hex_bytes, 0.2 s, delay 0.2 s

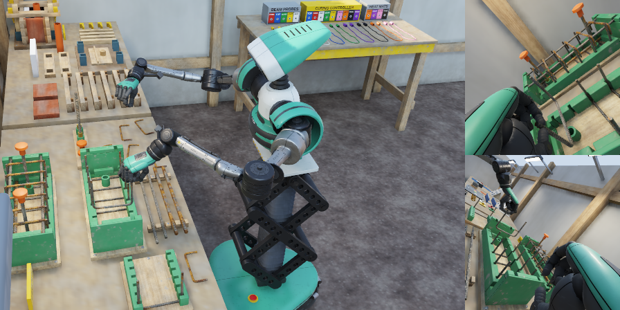R -363 1045 1889, -12 82 -56, -17 -57 -80, 9, tips 18 30 106, 18 64 108, 6 43 74, -10 40 66, -21 39 60. L -270 1068 1406, -17 98 -6, 93 18 31, 0, tips 17 -36 107, 19 -53 108, 6 -43 68, -10 -41 61, -19 -36 57. Base. Camera 1284, 4 55 83, 100 -7 0

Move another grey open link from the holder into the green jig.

800800800800800800E79800800800800800800800800800800800800800800800810820897800800800FFF800800800800800800800800800800800800800800800800800800
